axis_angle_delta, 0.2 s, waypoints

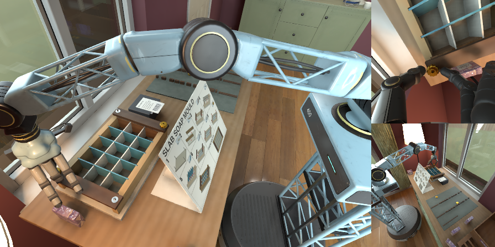R 976 194 119, 0 0 -100, -76 65 0, 35, tips 0 -30 176, 30 122 159, 0 28 178, -30 122 159. Base. Camera 549 500 726, 4 -70 -72, -99 -12 6

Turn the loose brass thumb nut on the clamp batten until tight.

position: 0.0 0.0 0.0; rotation: 0.00 0.00 1.00 41.0; gripper: 3.4; thumb: 0.0 0.0 0.0; index: 0.0 0.3 -0.3; middle: 0.0 0.0 0.0; ring: 0.0 0.3 -0.2
base: 0.0 0.0 0.0
